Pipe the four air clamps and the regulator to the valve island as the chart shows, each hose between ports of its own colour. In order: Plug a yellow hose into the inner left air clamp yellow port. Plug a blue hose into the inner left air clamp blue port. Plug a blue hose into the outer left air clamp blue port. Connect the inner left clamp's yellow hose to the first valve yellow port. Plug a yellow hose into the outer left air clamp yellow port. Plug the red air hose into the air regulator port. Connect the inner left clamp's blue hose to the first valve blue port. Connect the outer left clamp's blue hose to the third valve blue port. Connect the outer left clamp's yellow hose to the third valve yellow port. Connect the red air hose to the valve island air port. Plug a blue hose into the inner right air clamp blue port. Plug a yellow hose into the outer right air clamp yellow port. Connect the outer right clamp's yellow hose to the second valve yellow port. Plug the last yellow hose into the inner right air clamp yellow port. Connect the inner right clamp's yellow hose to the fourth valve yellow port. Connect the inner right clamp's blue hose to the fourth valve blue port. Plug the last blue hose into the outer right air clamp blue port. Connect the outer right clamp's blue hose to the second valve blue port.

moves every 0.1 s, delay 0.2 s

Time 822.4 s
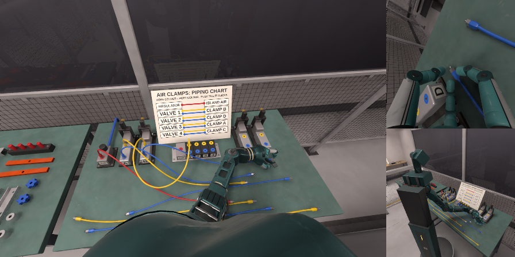C551 R601681342578561510439579492026t500479652i519511653m482511653e516637280 E466551

R500503503
R500505504
R500505502
R499504501
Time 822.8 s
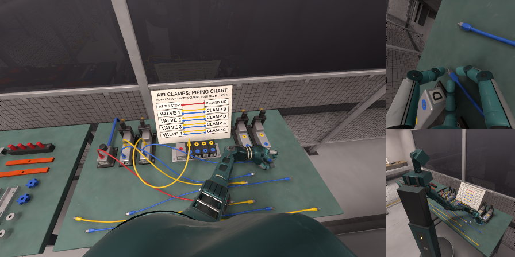C551 R601683343579561506439579496026t500479652i519511653m482511653e517633286 E466551

hold
hold
hold
R500502499
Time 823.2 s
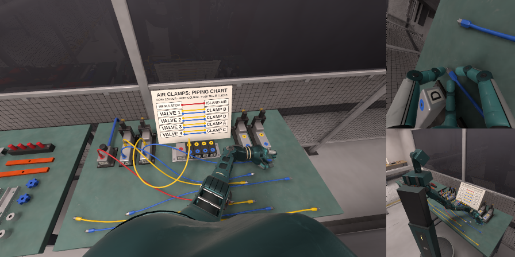C551 R601683344579561506439579496025t500479652i518510652m482510652e518632287 E466551

hold
hold
Rt500504500i496498500m504498500
hold
R500502500t500504500m504498500
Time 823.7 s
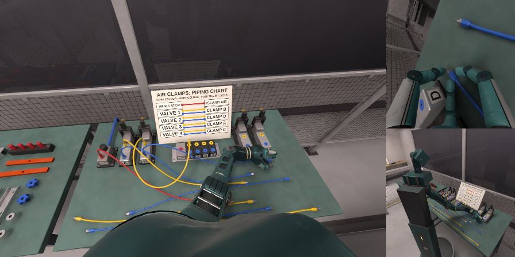C551 R601683343579561506439579496024t500479652i517510652m483510652e518632287 E466551

Rt500504500i496498500m504498500
Rt500504500i497498500m504498500
Rt500504500i501500500m499500500
Rt500504500
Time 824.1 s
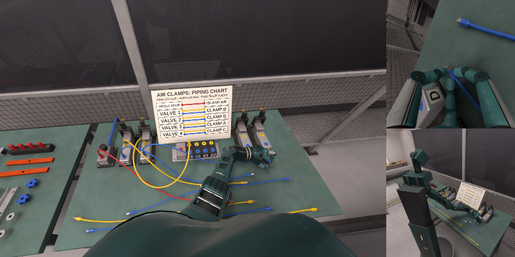C551 R601684343579561506439579496014t500485652i513508653m487508653e518632287 E466551

Rt500504500
Rt500504500
Rt500504500
Rt500504500
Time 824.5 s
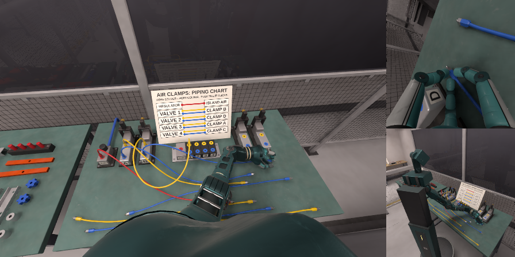C551 R601684343579561506439579496012t500490652i514508652m486508652e518632287 E466551

Rt500504500
Rt500502499i497498499m503498499
Rt500511493i484491491m516491491
Rt500521485i472484479m529483479
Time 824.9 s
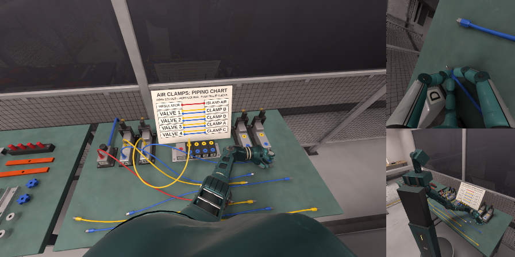C551 R601684343579561506439579496009t500494652i514508652m486508652e518632287 E466551

Rt500526479i465480468m535480468
Rt500523481
Rt500522482
Rt500522483
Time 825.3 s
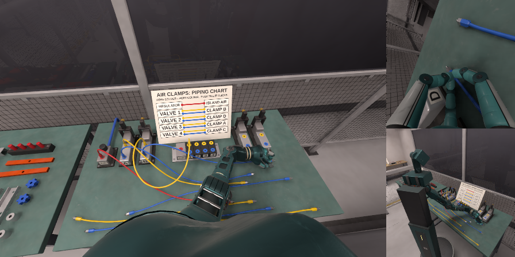C551 R601684343579561506439579496000t500500647i510506650m490506650e518632287 E466551

hold
R500499500
R500496500
R500490500m534481469
R500482500
R500479500
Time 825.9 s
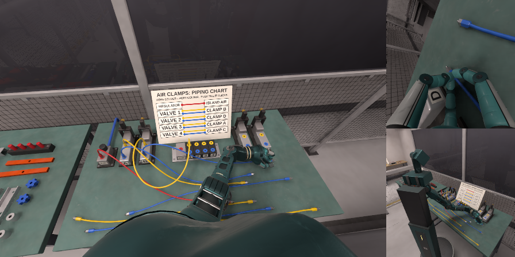C551 R601682343579562506439579496000t500500648i510506650m490506650e517633286 E466551

R500481499
R500487500
R500494500
hold
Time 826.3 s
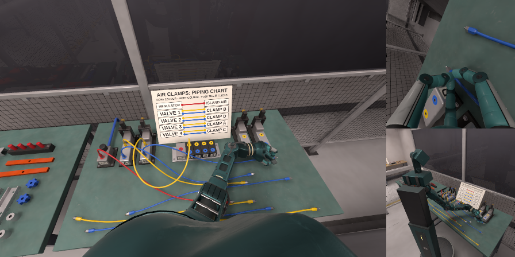C551 R601674343579562506438579496000t500500648i510506650m490506650e516636283 E466551

hold
hold
R500495500e500495501
R500486500e500487500
R500478500e500480500
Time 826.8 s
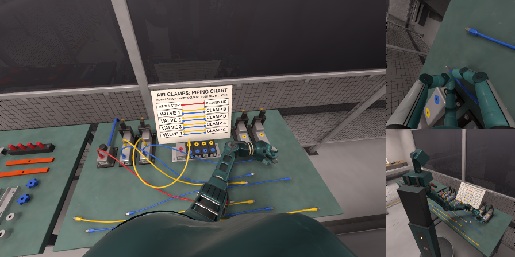C551 R601674343579562506439579496000t500500648i510506650m490506650e516635282 E466551

R500476499e500478499
R500475499e500478500
R500478500e500478500
R500484500e501479502
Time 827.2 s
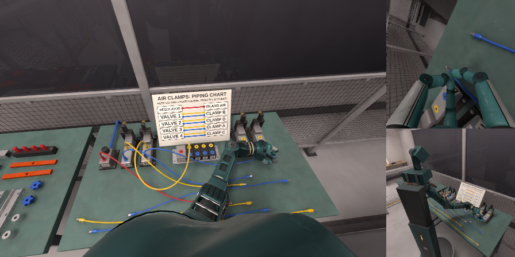C551 R601673343579561506439579496000t500501647i510506650m490506651e515635282 E466551

hold
hold
hold
hold
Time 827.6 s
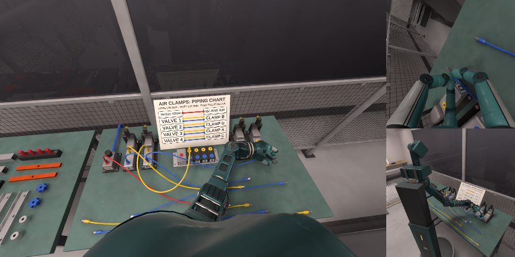C551 R601674343579561506439579496000t500501647i510506650m490506651e516636282 E466551

hold
hold
R493498501500500503500
R484497503501500506500
R473494505501499510500
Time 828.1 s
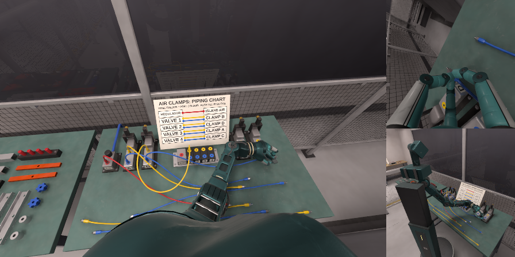C551 R601674343578562506438579496000t500501647i510506650m490506651e515636282 E466551

R462492506501497515500
R451489506502496519500
R443488507502495523500
R441486507502494525500
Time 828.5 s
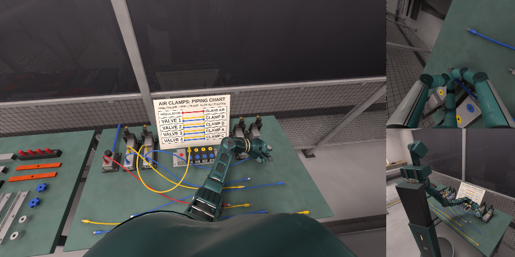C551 R587671345566575509425566495000t500501647i510506650m490506651e509640278 E466551

R440485506502493526500
R440485505502492526500
R441485504501491527500
R441485504501491527500
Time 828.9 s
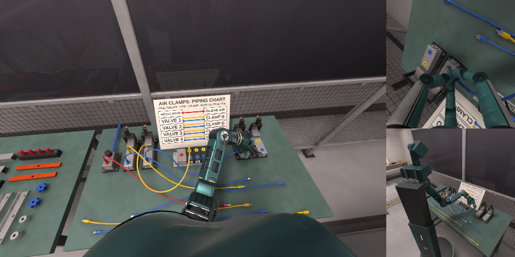C551 R561666349534592517407536489000t500501647i510506650m490506651e505641278 E466551

R441484503502491527500
R441484503502491527500
R441485502501491528500
R443488501500491527500
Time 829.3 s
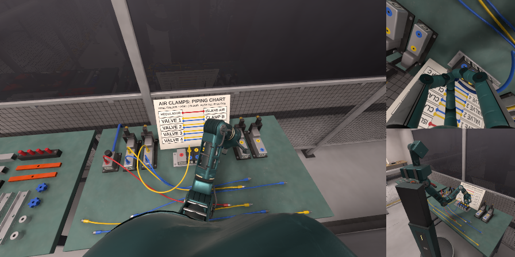C551 R534659350494597523403500476000t500501647i510506650m490506651e505639280 E466551

R446491501499491525500
R455501501495493522500
R466513502491496519500
R480526502486499514500
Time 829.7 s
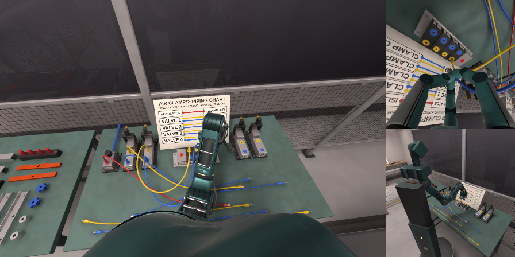C551 R509655351457588519414466463000t500501647i510506650m490506651e505638283 E466551

R491536503482500510500
R497538502481500507500
R500534502483500504500
R501525501488500502500
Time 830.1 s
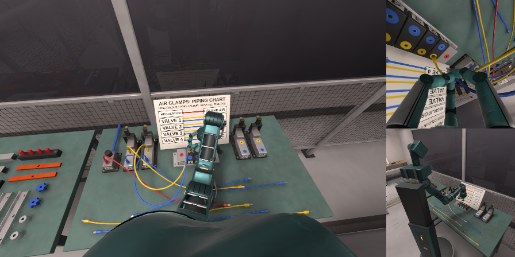C551 R500669351439579496424440473000t500501647i510506650m490506651e506634288 E466551

R500516500493500501500
R500508499497500500500
hold
hold
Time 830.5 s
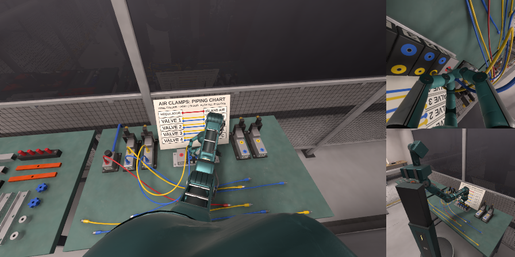C551 R500677351437576486426435481000t500501647i510506650m490506651e507631293 E466551

hold
hold
hold
hold
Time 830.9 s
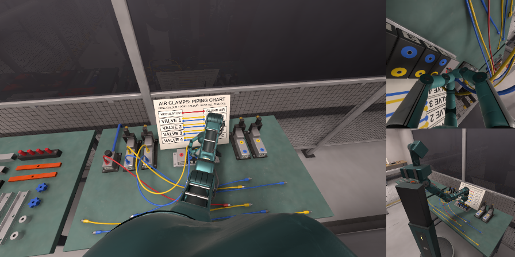C551 R500677351437576486426435481000t500501647i510506650m490506651e507631293 E466551

hold
hold
R500503500499501501500
R500506500498501503500
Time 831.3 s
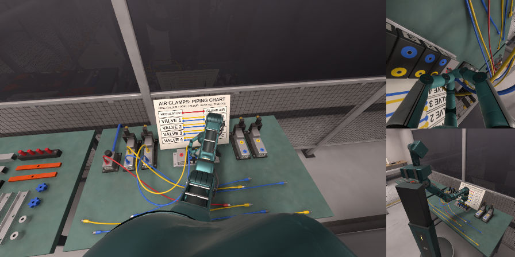C551 R500677351437576486426435481000t500501647i510506650m490506651e507631293 E466551

R501509500497501504500
R502511500497502504500
R501510500
R500509500
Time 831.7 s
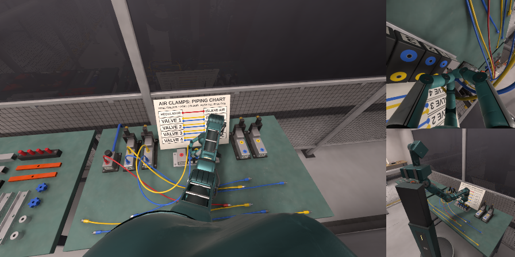C551 R500680351433573484429432484000t500501647i510506650m490506651e509629294 E466551

R500508500500500500500
R500508500
R500508500
R500508500
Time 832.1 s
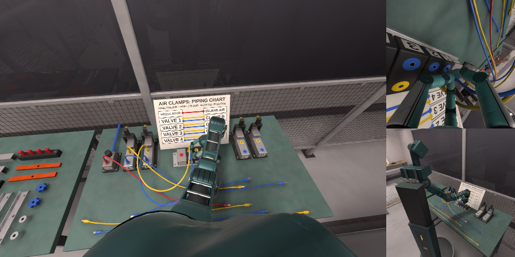C551 R501683352432572484430430485000t500501647i510506650m490506651e509629295 E466551

Rt500520484
hold
hold
hold
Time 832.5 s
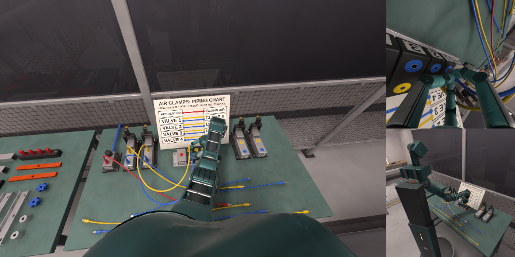C551 R501684352432571484430430485000t500502647i510506650m490506651e509629295 E466551

hold
hold
hold
R499504500t500517486i468482472m532482471
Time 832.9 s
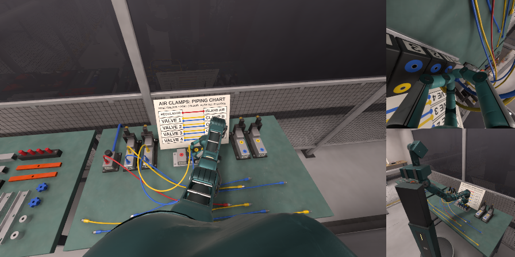C551 R501684352432571484430430485000t500502647i510506650m490506651e509629295 E466551

R499502500t500504495i480489486m520489485
R498500500500500497500t500486503i498499498m502499498
R497499499501500494500t500479506i507504502m493504502
R495497499503500490500i508505502m492505502
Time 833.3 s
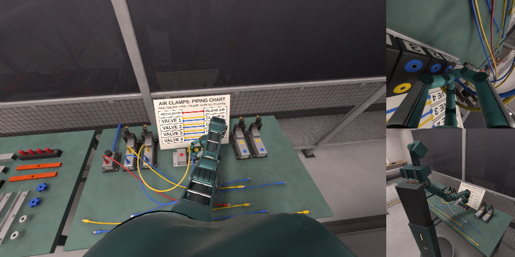C551 R501683351433572484429431485000t500498647i510506650m490506650e509629294 E466551

R493495498504499486500i509505503m491505503
R492494498504499485500
R492494498504499486500t500499500i501501501m495503502
R493496499503499489500i499499500
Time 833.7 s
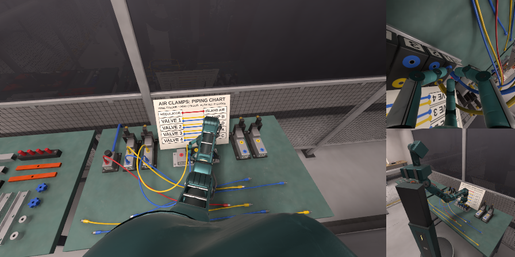C551 R499682351447584488418446482024t500480653i519511653m483510652e503633290 E466551

R495497499502499492500
R497498500
hold
R499500500500500500500
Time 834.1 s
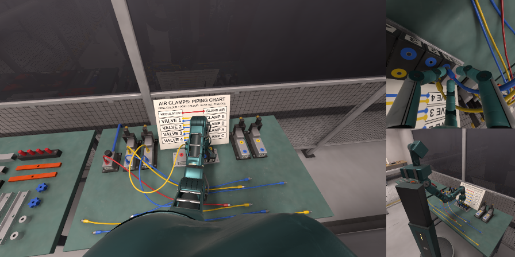C551 R498681350458590490412457480025t500480652i518510653m482510653e499635288 E466551

Rm498501500
hold
hold
hold
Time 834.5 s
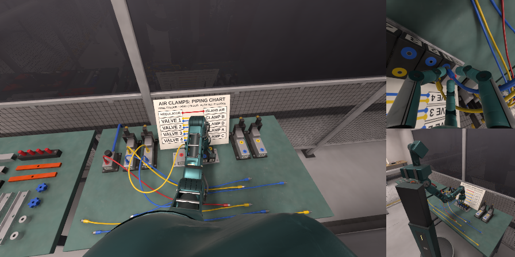C551 R497681350458590490412457480024t500480652i518510653m482510653e499635288 E466551

hold
hold
hold
R498500499t500505500i496497500m503498500
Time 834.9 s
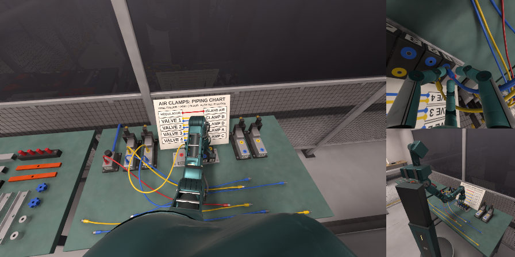C551 R497681350458590490412457480024t500480652i518510653m482510652e499635288 E466551

Ri495497500m504498500
Rt500505500i495497500m504498500
Rt500501500i495497500m504498500
Ri495497499m504498500
Ri499499499m504498500
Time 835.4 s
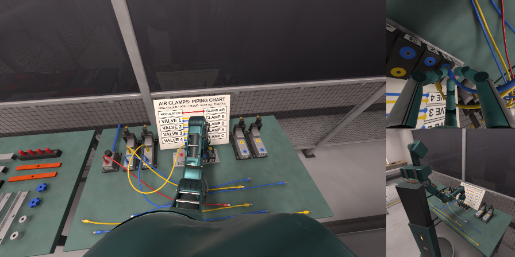C551 R497681350458590491412457480015t500484653i514508653m486508652e499635288 E466551

R499503500m504498500
R499505501m504498500
R499509501m504497500
R499511501t500512494i484491491m514492491
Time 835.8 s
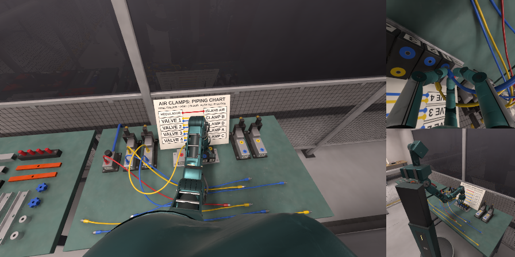C551 R497681350458590491412457480012t500484653i513507653m490506653e499635288 E466551

R498511500t500524486i470483478m528484477
R498509500t500532478i461478464m536479462
R498508499i462478465m535480464
R497508499t500530480i463479466m535480465
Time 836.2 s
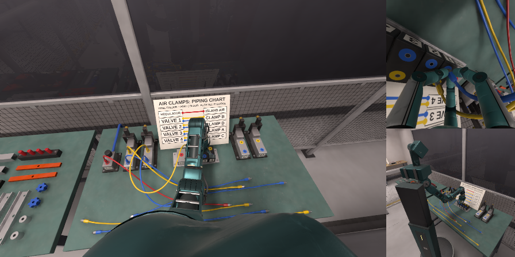C551 R497684351458590491412457480007t500487651i511506652m493504652e498635288 E466551

hold
hold
hold
R497503499
